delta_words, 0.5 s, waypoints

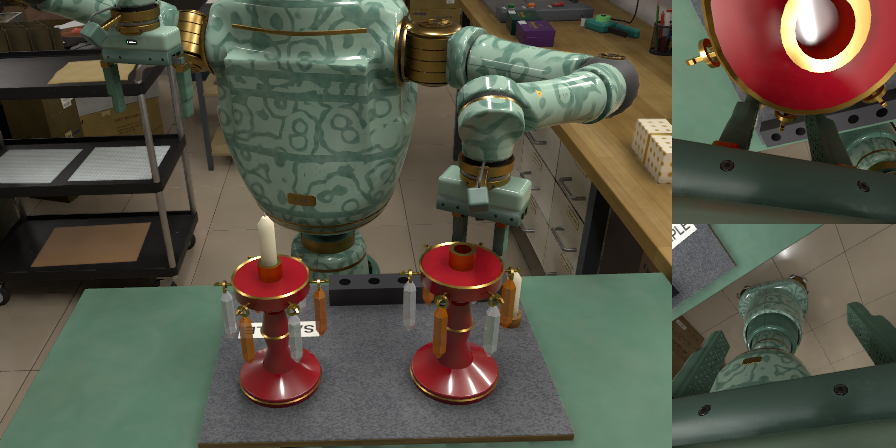R -299 348 996, 0 100 0, -96 0 29, 110. L 178 500 771, 0 100 0, -87 0 50, 42. Base. Camera 670, -2 50 87, 100 3 0

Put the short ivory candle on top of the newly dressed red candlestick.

R right 0 L right 32 up 40 away 28 ccw 10
